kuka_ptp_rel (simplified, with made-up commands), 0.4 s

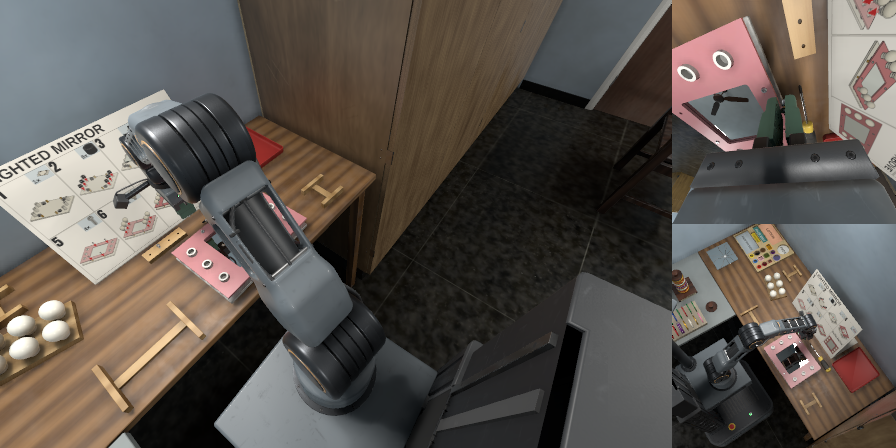R joints 8 35 89 1 56 -91, 562 -72 885, -1 1 -100, 99 -13 -1, 8. Torso joints 435. Base. Head -55 53. Camera -17 106 1454, 35 -50 -80, -82 -57 0

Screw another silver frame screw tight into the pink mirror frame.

PTP_REL {A1 5.49, A2 -0.60, A3 2.12, A4 -0.28, A5 -1.55, A6 -35.24}
GRIP(0.5)
